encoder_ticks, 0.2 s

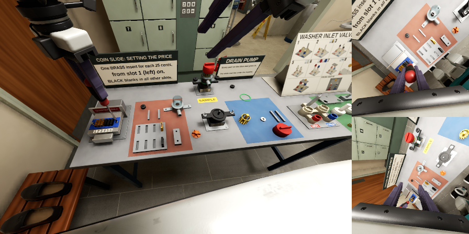R joints 115 56 -67 118 -77 90 144, 429 -159 350, 50 32 -80, -81 -16 -57, 54. L joints 119 32 -103 89 -66 94 13, 478 157 212, 0 0 -100, -67 -74 0, 29. Torso joints 369. Base. Head -13 52. Camera 144 -16 452, 61 -14 -78, -22 -98 0
3359,2682,1284,3391,1176,3074,3687,54,3401,2414,881,3057,1298,3119,2193,29,369,0,0,2048,1904,2635

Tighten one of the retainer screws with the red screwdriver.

3358,2682,1284,3392,1176,3074,3686,54,3424,2407,845,3053,1319,3099,2517,0,370,0,0,2048,1904,2634
